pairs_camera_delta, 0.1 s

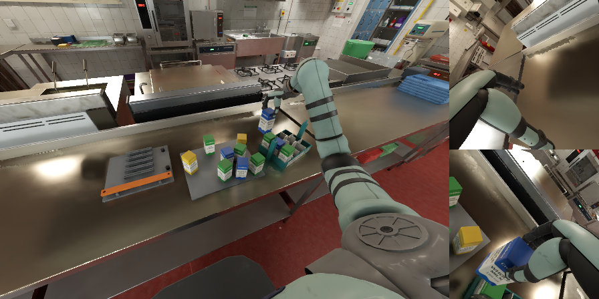R 186 -152 613, -3 71 70, -50 -62 61, 39, tips 13 18 106, 19 69 107, 2 69 108. L -618 89 215, -3 71 71, 88 35 -32, 81, tips 13 10 103, 18 -89 104, 3 -90 105. Base. Head -22 41. Camera 568, 3 -71 -71

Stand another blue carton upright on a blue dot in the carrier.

R: position x=+43 y=-18 z=+20 rotation rx=+0.0 ry=-1.8 rz=-2.5 grip=-15 thumb thumb_x=+0 thumb_y=+14 thumb_z=-2 index index_x=+0 index_y=-6 index_z=+0 middle middle_x=+0 middle_y=-7 middle_z=-1 | L: position x=+0 y=+0 z=+0 | base forward=+0 left=+0 turn_left=+0.0 | head pan=+0.2 tilt=+0.0
